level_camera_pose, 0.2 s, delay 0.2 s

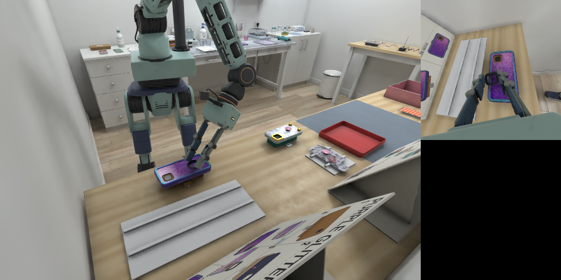R -40 409 502, -48 72 -50, -69 4 72, 35. Camera 498, 1 57 83, 100 -1 0
R490602376452572450431504572035

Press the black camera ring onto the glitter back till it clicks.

R481604373443572461448504585026
